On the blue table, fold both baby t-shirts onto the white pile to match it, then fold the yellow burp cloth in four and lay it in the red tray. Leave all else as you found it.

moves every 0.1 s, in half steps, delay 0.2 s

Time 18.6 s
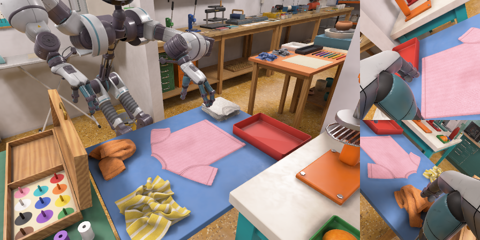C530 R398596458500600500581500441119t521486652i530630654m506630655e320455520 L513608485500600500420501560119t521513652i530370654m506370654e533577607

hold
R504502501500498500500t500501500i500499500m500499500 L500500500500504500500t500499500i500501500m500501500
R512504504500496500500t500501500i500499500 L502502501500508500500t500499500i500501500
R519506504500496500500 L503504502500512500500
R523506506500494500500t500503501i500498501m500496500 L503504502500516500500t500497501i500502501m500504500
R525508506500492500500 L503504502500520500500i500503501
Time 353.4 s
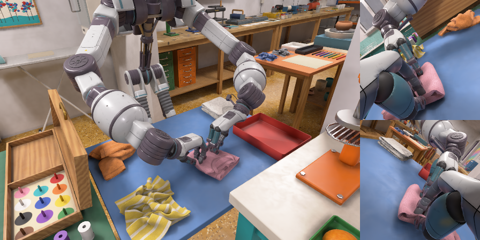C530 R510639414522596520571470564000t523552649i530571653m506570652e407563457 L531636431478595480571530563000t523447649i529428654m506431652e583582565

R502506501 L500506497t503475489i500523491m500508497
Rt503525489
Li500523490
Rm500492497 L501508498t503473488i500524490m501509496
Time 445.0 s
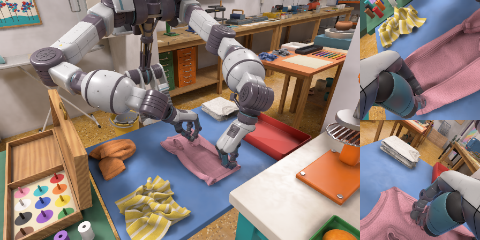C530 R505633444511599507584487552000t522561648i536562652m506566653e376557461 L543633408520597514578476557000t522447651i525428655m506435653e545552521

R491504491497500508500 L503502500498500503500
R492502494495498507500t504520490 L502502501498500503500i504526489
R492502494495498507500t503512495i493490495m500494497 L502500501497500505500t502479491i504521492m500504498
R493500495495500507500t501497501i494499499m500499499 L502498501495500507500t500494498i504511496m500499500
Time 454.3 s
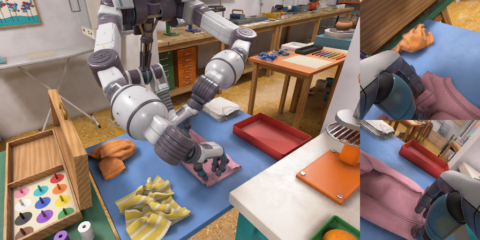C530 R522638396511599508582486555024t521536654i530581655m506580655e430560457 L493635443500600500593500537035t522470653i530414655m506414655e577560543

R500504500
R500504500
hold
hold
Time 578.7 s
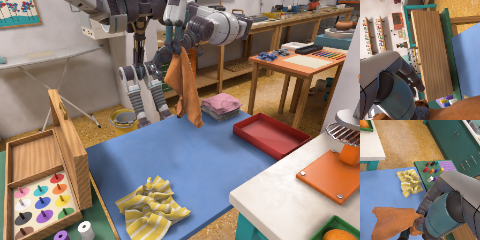C530 R499542450497598519472518406000t520550651i525571654m505568653e392483479 L486565452490550414599501489032t521468653i530416655m506415654e582549584

hold
hold
hold
hold
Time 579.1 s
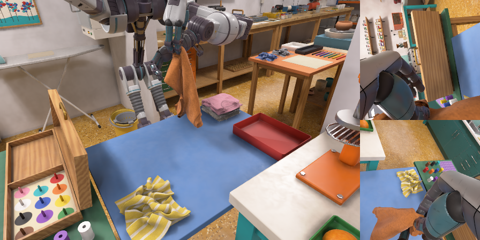C530 R499542450497598519472518406000t520550651i525571654m505568653e392483479 L486565452490550414599501489032t521468653i530416655m506415654e582549584

hold
hold
hold
hold
hold
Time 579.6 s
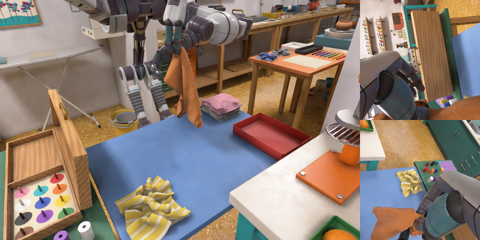C530 R499542450497598519472518406000t520550651i525571654m505568653e392483479 L486565452490550414599501489032t521468653i530416655m506415654e582549584

hold
Lt500497500i500503500m500503500
Lt500493498i500503499m500502499
Lt500498500i500501500m500501500
Lt500496500i500503500m500503500
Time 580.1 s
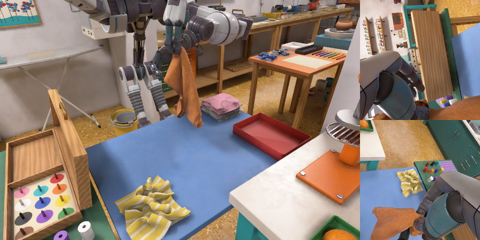C530 R499542450497598519472518406000t520550651i525571654m505568653e392483479 L486565452490550414599501489031t521468653i530416655m506416654e582549584

L501500498m500504501
Lt500496500i500504500m500505500
Lt500496500i500504500m500505500
Lt500496500i500504500m500505500
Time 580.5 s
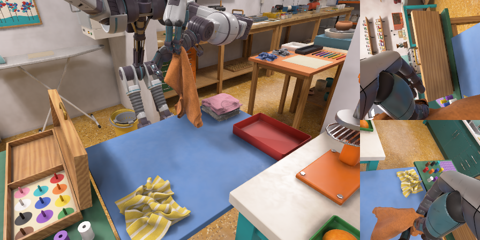C530 R499542450497598519472518406000t520550651i525571654m505568653e392483479 L486565452490550414599501489023t522463653i530420654m506420654e582549584

L502500501t500496500i500504500m500505500
Lt500496500i500505500m500505500
Lt500496500i500505500
L500500500501500498500t500497499i500502499m500502499
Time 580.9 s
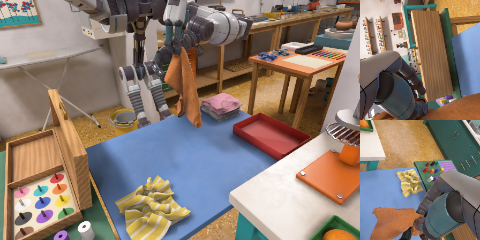C530 R499542450497598519472518406000t520550651i525571654m505568653e392483479 L486565452490550414599501489013t522458653i530424654m506426655e582549584

Lt501484494i500510496m500506497
Lt503472489i499518493m501510496
Lt504469486i499520492m501511495
hold
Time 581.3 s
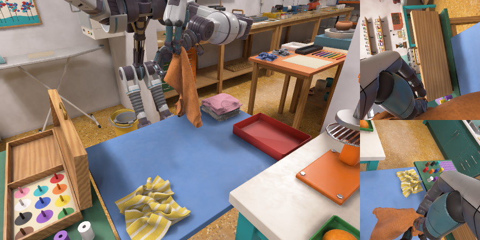C530 R499542450497598519472518406000t520550651i525571654m505568653e392483479 L486565452490550414599500489001t522452652i530430653m506430653e582548584

hold
hold
Lt504472487i500520491m500508496
hold
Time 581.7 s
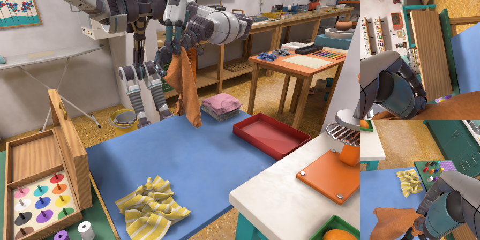C530 R499542450497598519472518406000t520550651i525571654m505568653e392483479 L486565452490550414599500489000t522448651i529432653m506434652e582548584

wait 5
R500496500t505529487i504478491m501492496
R500494500t504518494i503485495m501495498
R500492500t502499500i503498499m501504500
R500492500t500494501i500501500m500504501
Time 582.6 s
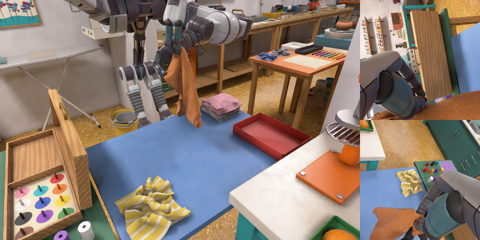C530 R499542450497598519472518406000t520550651i527571654m505568653e392483479 L486565452490550414599500489000t521448651i527431653m505434652e582548584

R500492500t500490501i501504500m500507501
R498492499t500493501i501502500m500503501e499488504
R500492497t500493501i501504500m500504500e499488504
R500492497t500498500i500502500m500501500e499496502
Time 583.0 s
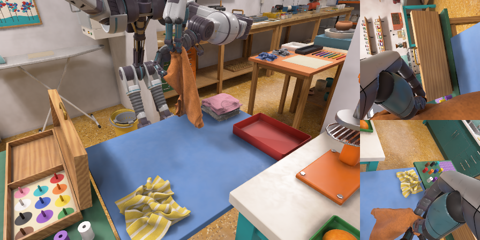C530 R499540450497598519472518406007t521545653i529573655m506573654e392482479 L486565452490550414599500489000t521448651i527431653m505434652e582548584

R498492499t500496500i500505500m500504500
R497494498t500499500i500501500m500502500
R498494496t500496500i500504500m500505500
R498494496t500499500i500501500m500502500
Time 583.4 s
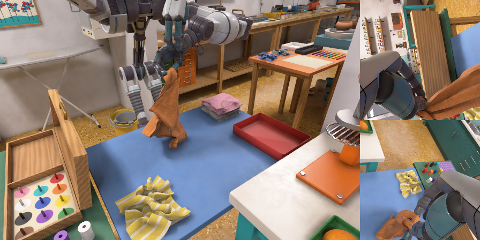C530 R499539449497598519472518406017t521539653i530577655m506576654e392481479 L486565452490550414599500489000t521448651i527431653m505434652e582548584

R500492497t500495500i500505500m500505500
R500492497t500494500i500506500m500505500
R500496497
hold
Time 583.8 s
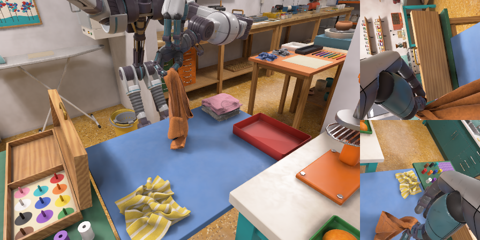C530 R498537449497598519472518406024t521536653i530580655m506581654e391480480 L486565452490550414599500489000t521448651i527431653m505434652e582548584

hold
hold
hold
R496498495498494499500
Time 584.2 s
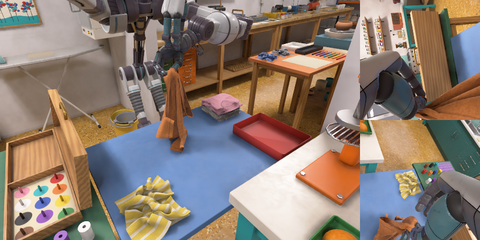C530 R498537448497598519472518406034t521531653i530585655m506585654e391480480 L486565452490550414599500489000t521448651i527431653m505434652e582548584

R493494493497490498500m500501500
R490492490496486495500
R488492489495484494500
R485494487493484495500
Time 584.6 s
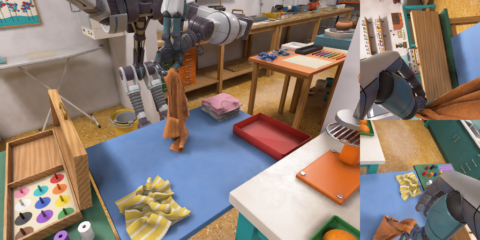C530 R497536447497598518476517404034t521531653i530585655m506585654e390481480 L486565452490550414599500489000t521448651i527431653m505434652e582548584

R486494485492482494500t500499500i500501500 L502500501
R485494487493480493500
R483494486493480493500m500501500e455508505
R480494486493478493500e451506507 L500498500
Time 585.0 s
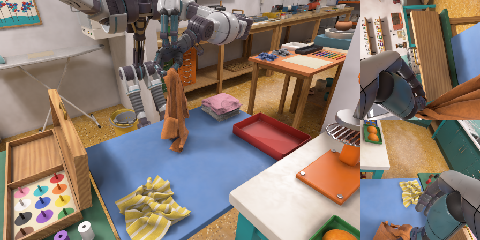C530 R495535444499599513489513401035t521530653i530586655m506586654e382482480 L486565452490550414599500489000t521448651i527431653m505434652e582548584

R480494486491476491500t500499500i500501500m500501500 L502498501
R479494485491476491500 L503500502
R477498484491476491500m500501500
R477496484491474491500 L503500500
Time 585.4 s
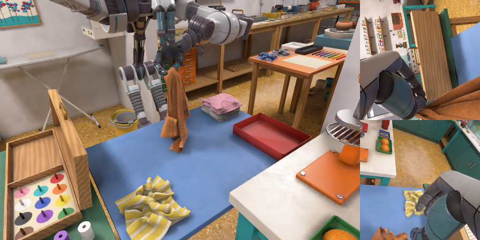C530 R491533441502600507506507400036t521530653i530587655m506587655e372484481 L487565452490550414599500489000t521448651i527431653m505434652e582548585

R476496485490472490500t501499500i500501500m500501500 L504498501
R476498485490470490500 L503500502
R473498486490470490500t500498500m500501500 L502498504
R473500486487472494500t500499500e444524517 L503498502498498499500
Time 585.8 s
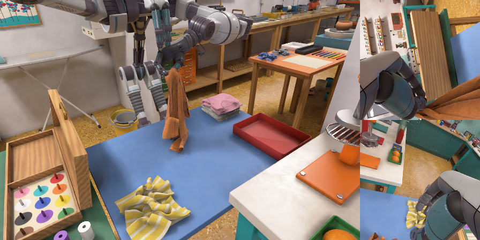C530 R487532437507600502525500403038t521529653i530587655m506588655e361489483 L488565452490550414599500489000t521448651i527431653m505434652e582548585

R473504486485472497500e447520519 L505498503500496500500e507488505
R469506488483470500500e450522519 L507496505502494501500
R466506489483470500500t500499500i500501500e446526521 L508490506500494500500
R464510489483470500500e445530522 L507494507501494498500
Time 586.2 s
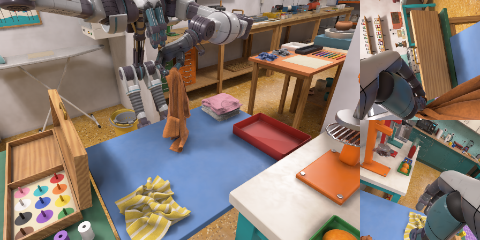C530 R481532434511599494546490412040t521528653i530588655m506589655e349495486 L488565453492550414600500490000t521448651i527431653m505434652e583548586

R461508490480470501500e446526525 L509484504500494500500
R459514493480470501500 L511484505502494501500
R459516496482470502500m500501500 L511484508503494500500
R461518497482470502500 L513484509501494498500
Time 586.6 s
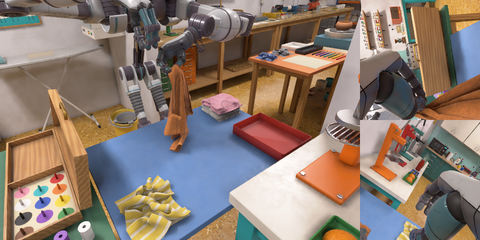C530 R474534431512598483564479426041t521527653i530589655m506589655e338500491 L490563454496551414600500495000t521448651i527431653m505434652e585544587

R461516497483470500500 L514480508500494500500
R461520500483470500500 L514478508
R464520502482470502500t500499500i500501500 L514476508502494501500
R468522504482470502500 L513476506503494500500
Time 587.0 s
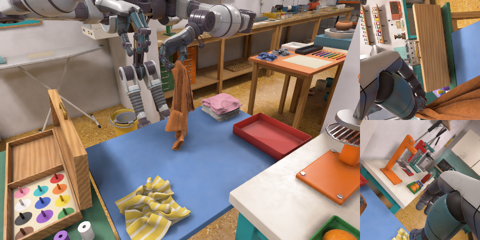C530 R465537430516595472579471446042t521527653i530589655m506590655e327506497 L493559456500551414600500499000t521448651i527431653m505434652e587541589

R471522506482470502500 L513476506501494498500
R474522509482470502500 L513476506501494498500
R478522511482470502500m500501500 L513474506500494500500
R482522515483474503500 L513474506500492500500e508478506
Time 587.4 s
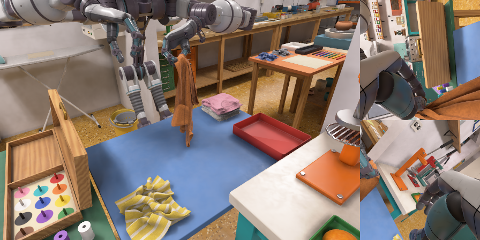C530 R458542430522590463589466470043t521526653i530590655m506590655e318512503 L496554457503552415600500503000t521448651i527431653m505434652e588538591

R487522515482476505500 L511474505502490501500
R490524517481476506500 L509472504500490500500
R489526519480478508500 L509468504500490500500
R488530521481478506500 L508468506500488500500
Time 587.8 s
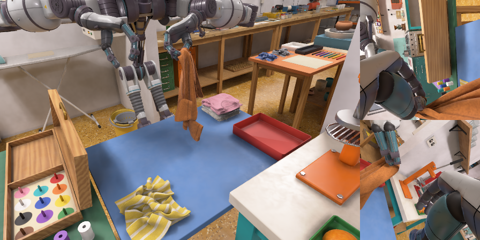C530 R455545432527586457593465490043t521526653i530590655m506590655e313516508 L498549459507552415600500508000t521448651i527431653m505434652e590534592

R486530520481480506500 L508464506500488500500
R487530518481480506500 L508464503500490500500
R487530518483480507500 L508464503500490500500
R489528519484482506500 L508466503500490500500
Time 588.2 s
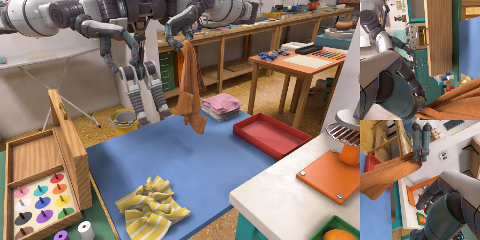C530 R452552437532579448595471513043t521526653i530590655m506591655e309518512 L501542460515553416598500517000t521448651i527431653m505434652e590531593

R488528516485484504500 L508466503500490500500
R488528516485484504500 L506466502500490500500
R490526517487486505500 L506468502501492498500
R490524515487488505500 L506472502500492500500e500476500
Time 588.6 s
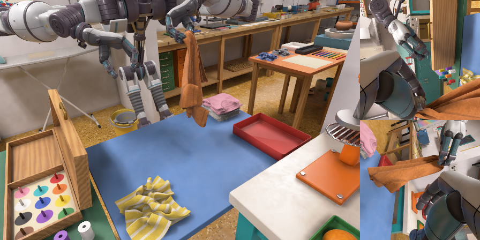C530 R450557440535574443593477528043t521526653i530590655m506591655e306520515 L503535460520553417597500523000t521448651i527431653m505434652e590528592

R491522513489488505500 L506474502500492500500e500478500
R492520511490488503500 L505476503500494500500
R495518511493490503500 L504480501500496500500
R497510505496494502500 L503488500
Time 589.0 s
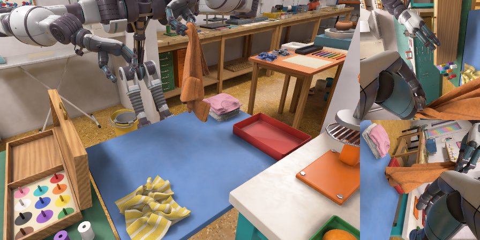C530 R447562443539569439590484540043t521526653i530590655m506591655e304521518 L505528461526553419595500530000t521448651i527431653m505434652e590523592

R499504502
L500500500
hold
hold
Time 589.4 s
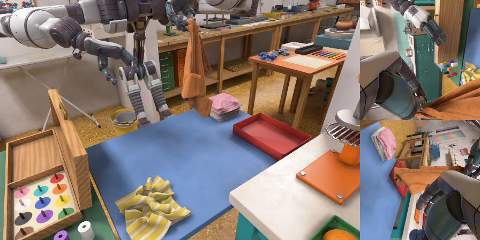C530 R447565445541567438588487545043t521526653i530590655m506591655e303521519 L505525461527553420595500532000t521448651i527431653m506434652e590522591

hold
hold
hold
hold
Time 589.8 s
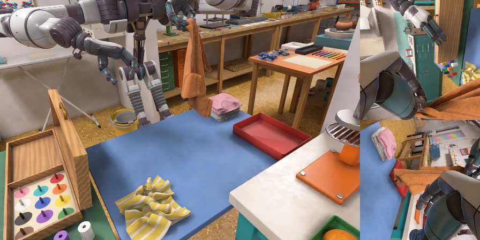C530 R447565445541567438588487545043t521526653i530590655m506591655e303521519 L505525461527553419595500532000t521448651i527431653m506434652e590522591

hold
hold
hold
hold
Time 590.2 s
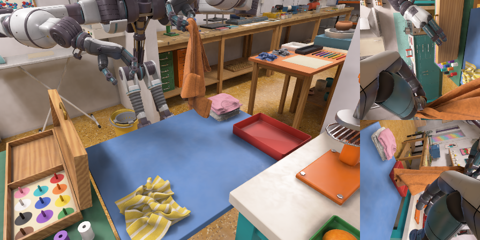C530 R447565445541567438588487545043t521526653i530590655m506591655e303521519 L505525461527553419595500532000t521448651i527431653m505434652e590522591

hold
hold
hold
hold
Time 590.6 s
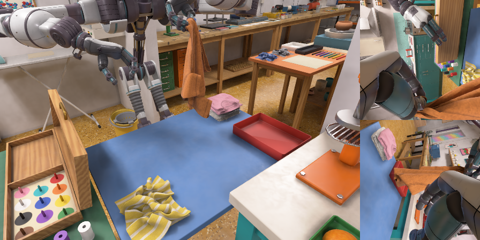C530 R447565445541567438588487545043t521526653i530590655m506591655e303521519 L505525461527553419595500532000t521448651i527431653m505434652e590522591

hold
hold
hold
hold
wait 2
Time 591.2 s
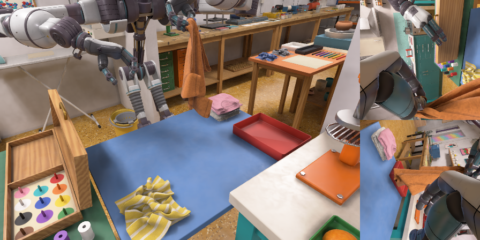C530 R447565445541567438588487545043t521526653i530590655m506591655e303521519 L505525461527553419595500532000t521448651i527431653m505434652e590522591

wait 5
L500500500504502498500
L503500500508504499500
L504500498511506498500
L504500498514506498500
L503500500516508499500
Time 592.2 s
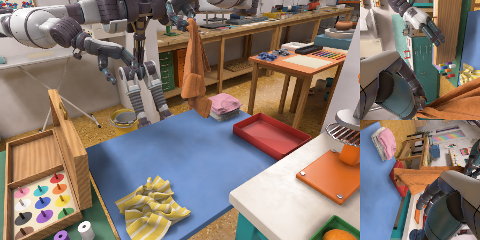C530 R447565445541567438588487545043t521526653i530590655m506591655e303521519 L505525461526555421595498530000t521448651i527431653m505434652e590520591

L503500500517508500500
L504502498518508498500
L505500496520510497500
L505502496522510496500
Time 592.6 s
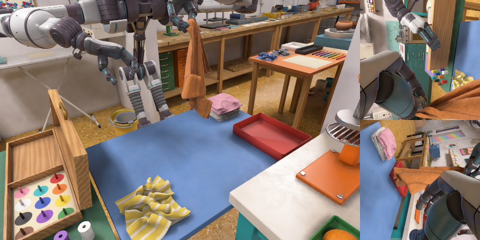C530 R447565445541567438588487545043t521526653i530590655m506591655e303521519 L506526461522564427597494524000t521448651i527431653m505434652e589517589

L505502496524510497500
L502502497524512497500
L505502496524512497500
L505502496524512497500
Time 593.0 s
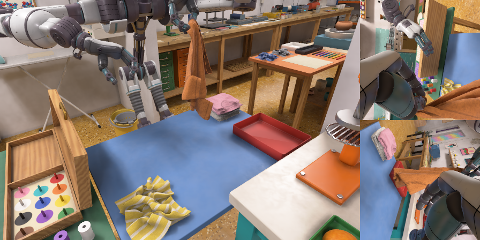C530 R447565445541567438588487545043t521526653i530590655m506591655e303521519 L507527461518575436598488515000t521448651i527431653m505434652e585513584

L505502496524512497500e473478466
L505502496525512496500
L505502496525512496500
L502504497520516492500
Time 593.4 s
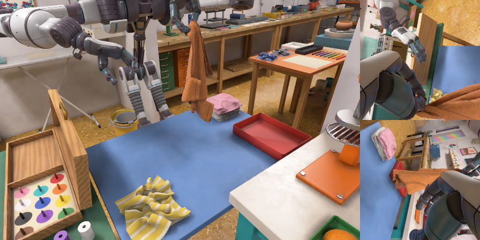C530 R447565445541567438588487545043t521526653i530590655m506591655e303521519 L508528461514584448599485503000t521448651i527431653m505434652e580510578

L504506498514520490500
L506506499509522487500
L504506501506522487500
L504504501505522486500
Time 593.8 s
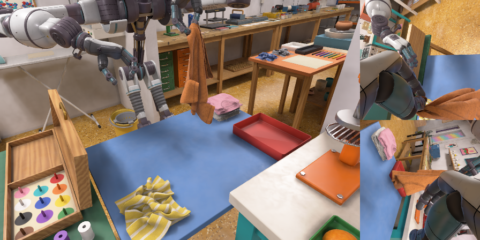C530 R447565445541567438588487545043t521526653i530590655m506591655e303521519 L509529461513590458597480488000t520448651i527431653m505434652e574508571

L504504498505522486500
L504504498505522486500e478480482
L503506500506522487500
L503504500505520489500
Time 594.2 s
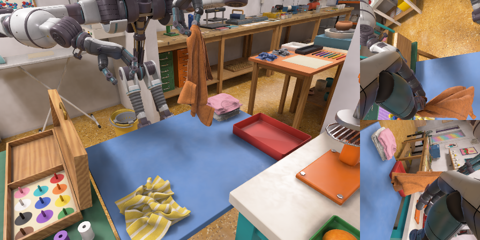C530 R447565445541567438588487545043t521526653i530590655m506591655e303521519 L510530461514590459591472471000t520448651i527432653m505434652e570506567

L503506500505520489500
L503504500505518489500
L503504500504516491500
L503502500502514490500
